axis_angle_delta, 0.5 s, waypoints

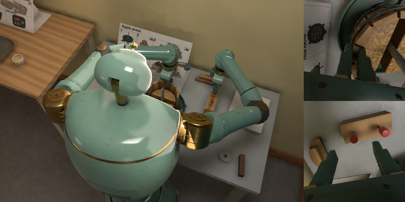R 502 -331 907, 1 0 -100, -98 19 -1, 60. L 446 -89 947, -1 0 -100, -98 19 1, 9. Base. Camera -357 -201 2015, 53 13 -84, 21 -98 -2

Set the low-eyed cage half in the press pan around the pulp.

right position: 0.0 0.0 0.0
left position: -0.5 0.0 -1.5; rotation: 0.20 0.98 0.09 0.3; gripper: 0.0
base: 0.0 0.0 0.0
